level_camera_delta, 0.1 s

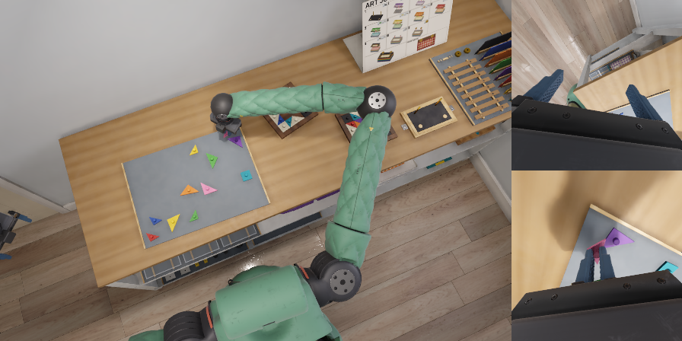R -120 1363 628, 0 100 0, 85 1 -52, 11. L -752 1177 182, 0 100 0, 34 0 94, 110. Camera 2222, -1 95 32, 100 1 0

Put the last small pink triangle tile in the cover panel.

R555500519500515499489 L500500500
